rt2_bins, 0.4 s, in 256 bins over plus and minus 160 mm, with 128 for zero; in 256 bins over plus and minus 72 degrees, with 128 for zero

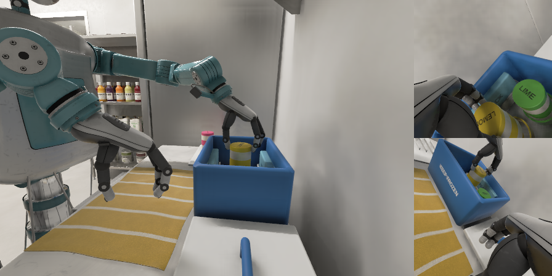R 493 -191 124, 0 0 -100, 86 50 0, 61, tips 15 9 124, 21 85 126, 4 86 125. L 653 67 141, 0 0 -100, -100 4 0, 52, tips 15 -13 124, 21 -80 125, 4 -80 125. Base. Camera 687 -451 292, -24 94 -24, 97 24 0

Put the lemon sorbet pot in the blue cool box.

0 128 128 128 128 128 128 91 128 128 128 128 128 128 128 128 128 127 128 106 128 128 128 155 128 128 128 128 128 128 128 128 128 128 128 128
